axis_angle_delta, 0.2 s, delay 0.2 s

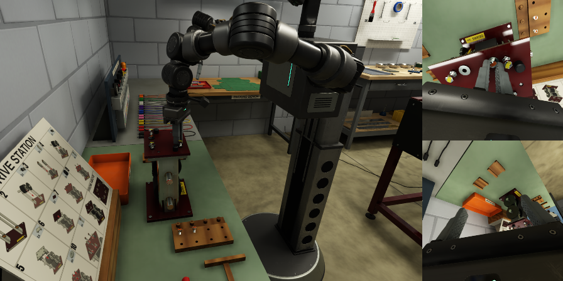R 455 -333 1122, 25 40 -88, -85 53 0, 100. L 569 179 1023, 0 0 -100, 50 86 0, 12. Camera 667 950 1394, -24 -87 -43, -97 24 4

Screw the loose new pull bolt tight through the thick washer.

right position: 0.0 0.0 0.0
left position: -0.2 -0.1 0.0; rotation: 0.00 0.00 -1.00 18.6; gripper: 0.8
